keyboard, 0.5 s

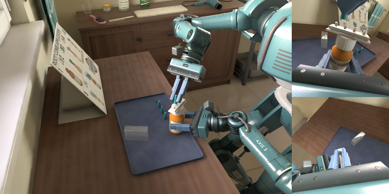R 79 474 629, -38 74 -56, -83 0 56, 11. L 83 586 642, -90 25 36, 37 0 93, 52. Base. Camera 637, -3 59 80, 100 4 0

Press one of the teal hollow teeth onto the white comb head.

R> a6 f9 s9 x11 L> x5
